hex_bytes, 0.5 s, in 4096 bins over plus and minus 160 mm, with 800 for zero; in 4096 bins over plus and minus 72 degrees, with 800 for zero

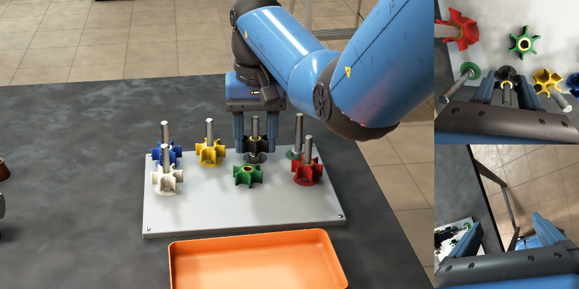R 355 400 902, -18 94 29, 98 20 -5, 94. L 51 529 880, 0 100 0, -100 0 1, 44. Camera 571, -1 52 86, 100 3 0

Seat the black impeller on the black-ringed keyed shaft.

8007FF800800800800000802802876800800800A37
